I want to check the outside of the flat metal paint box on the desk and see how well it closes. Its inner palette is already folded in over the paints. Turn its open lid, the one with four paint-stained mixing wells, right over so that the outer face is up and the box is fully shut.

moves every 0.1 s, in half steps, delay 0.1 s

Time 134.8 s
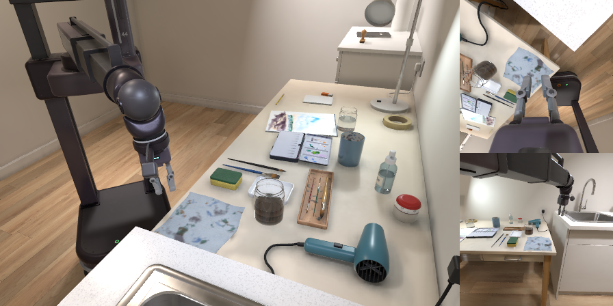C531 R471600384511599499403511480016e451552405

R576498578500508492500
R576498580500508492500
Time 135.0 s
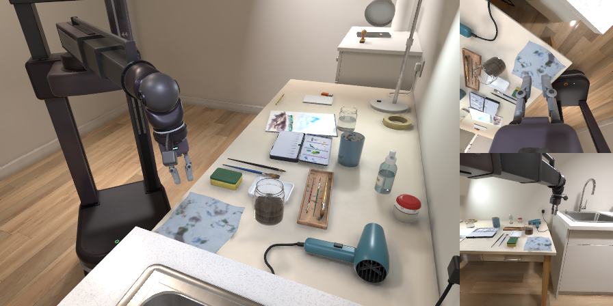C531 R479600393514599498402514483016e457552414

R578498578502510492500
R578498578502510492500
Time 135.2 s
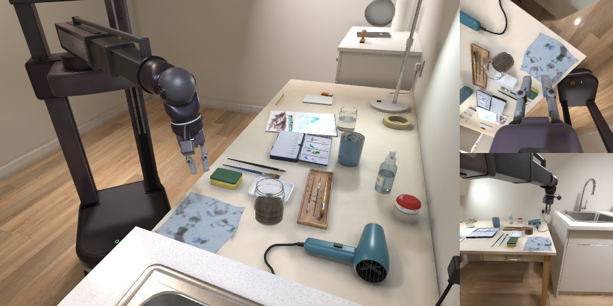C531 R488600402517599498402516487016e463552421

R576498578500508492500
R576498578500508492500
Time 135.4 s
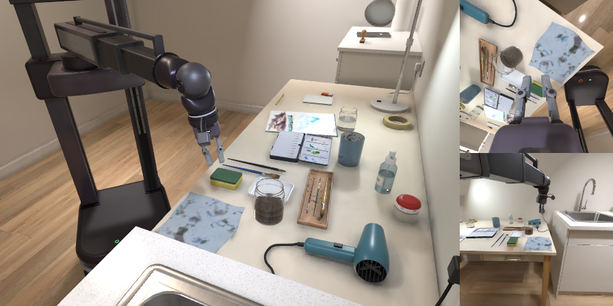C531 R496600410519598498402519490016e469552429

R576498578500508492500
R578498578502510492500
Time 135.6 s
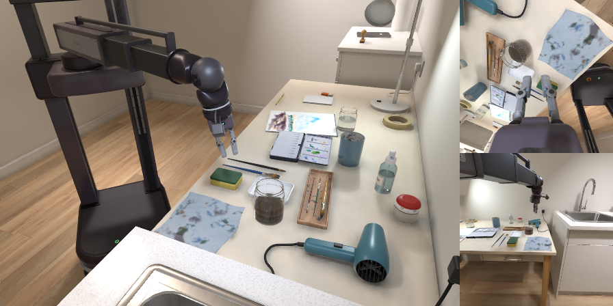C531 R504600419522598497403522493016e475552437

R578496578502510492500
R576496576499508494500
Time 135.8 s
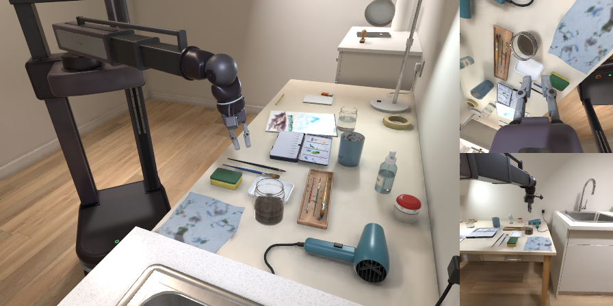C531 R513599427524597496403524497016e481552445

R576496576499508494500
R576496578500508492500
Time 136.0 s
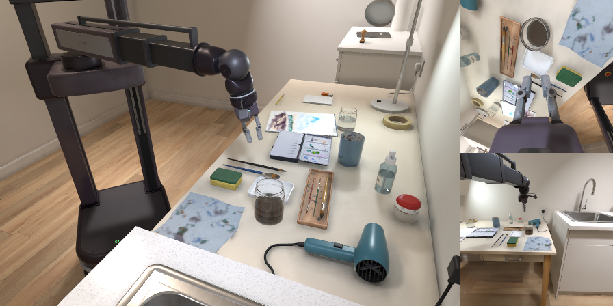C531 R521599436526596495403526500016e488552453

R576496578500510492500
R576496576502510492500
